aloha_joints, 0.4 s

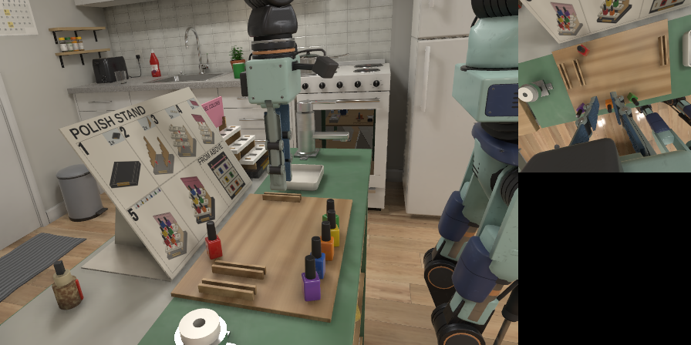R joints -42 41 2 94 -1 45 44, 420 368 161, 0 1 -100, 1 -100 -1, 29. Torso joints 442. Base. Camera 271 905 376, 31 -88 -35, -95 -30 -8
[-0.731, 0.722, 0.032, 1.636, -0.024, 0.777, 0.765, 0.21, 0.442, 0.000, 0.000, 0.000]

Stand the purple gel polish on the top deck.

[-0.846, 0.828, 0.089, 1.526, -0.087, 0.790, 0.706, 0.21, 0.442, 0.000, 0.000, 0.000]
